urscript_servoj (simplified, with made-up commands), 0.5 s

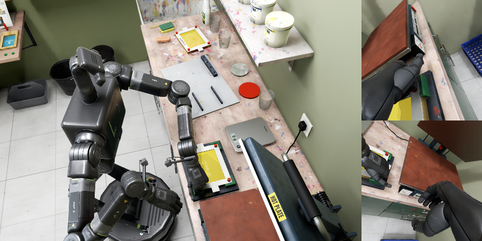R joints 11 69 15 137 68 -95 39, 338 -343 203, 0 0 -100, 100 0 0, 38, tips 15 20 124, 21 74 125, 4 74 126, -12 74 122, -28 76 109. L joints 73 2 -91 82 56 -51 28, 432 -182 21, 2 -1 -100, -50 86 -2, 0, tips 54 -100 78, 23 -46 56, 5 -44 50, -12 -42 47, -29 -43 47. Torso joints 366. Base. Camera 494 -835 1383, -10 61 -79, 99 10 -5
right: servoj([0.2004, 1.2090, 0.2580, 2.3968, 1.1920, -1.6652, 0.6776])
right: rq_move(153)
right: set_thumb([0.015, 0.020, 0.124])
right: set_index([0.021, 0.074, 0.125])
right: set_middle([0.004, 0.074, 0.126])
right: set_ring([-0.012, 0.074, 0.122])
right: set_little([-0.028, 0.076, 0.109])
left: servoj([1.2770, 0.0339, -1.5924, 1.4314, 0.9820, -0.8888, 0.4806])
left: rq_move(255)
left: set_thumb([0.054, -0.100, 0.078])
left: set_index([0.023, -0.046, 0.056])
left: set_middle([0.005, -0.044, 0.050])
left: set_ring([-0.012, -0.042, 0.047])
left: set_little([-0.029, -0.043, 0.047])
set_torso([0.366])
set_base([0.000, 0.000, 0.0000])

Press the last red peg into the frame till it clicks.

right: servoj([0.2072, 1.2124, 0.2502, 2.3910, 1.1935, -1.6622, 0.6767])
right: set_index([0.021, 0.073, 0.125])
right: set_middle([0.004, 0.073, 0.125])
right: set_ring([-0.012, 0.075, 0.122])
left: servoj([1.2675, 0.0345, -1.5986, 1.4231, 0.9929, -0.8989, 0.4740])
left: set_thumb([0.059, -0.098, 0.079])
left: set_index([0.023, -0.048, 0.068])
left: set_middle([0.005, -0.043, 0.067])
left: set_ring([-0.011, -0.041, 0.064])
left: set_little([-0.029, -0.042, 0.059])
set_base([0.000, 0.000, 0.0001])
